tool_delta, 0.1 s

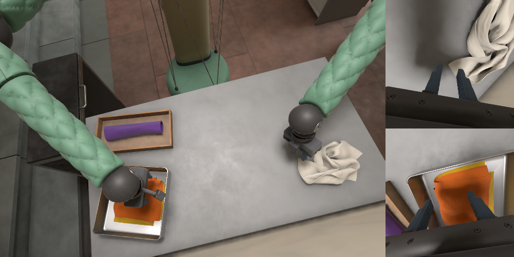R -232 729 59, 0 100 2, -8 2 -100, 70. L 311 788 183, 21 94 -27, 57 -34 -75, 30. Base. Camera 830, -9 93 35, 99 10 0

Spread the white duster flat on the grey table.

R500500500500500500500 L497501501500501496500 B500500500
